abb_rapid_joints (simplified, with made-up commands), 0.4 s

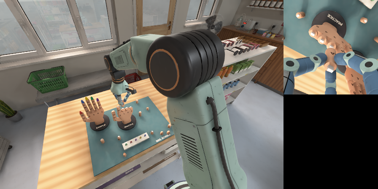R joints -9 20 90 -2 61 -84, 507 75 235, 2 -1 -100, -5 100 -1, 15, tips 0 -15 146, 12 7 146, -14 8 146. Torso joints 276. Base. Camera 47 174 712, 66 -32 -68, -44 -90 0
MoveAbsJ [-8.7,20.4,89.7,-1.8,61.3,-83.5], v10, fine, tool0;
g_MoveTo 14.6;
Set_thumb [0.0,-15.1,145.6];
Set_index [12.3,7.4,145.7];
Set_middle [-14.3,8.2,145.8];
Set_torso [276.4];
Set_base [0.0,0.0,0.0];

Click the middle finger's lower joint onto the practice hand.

MoveAbsJ [-8.9,20.9,89.3,-1.6,60.9,-83.4], v20, fine, tool0;
g_MoveTo 0.1;
Set_thumb [0.0,0.6,137.7];
Set_index [-7.2,-3.9,132.9];
Set_middle [5.8,-3.3,133.6];
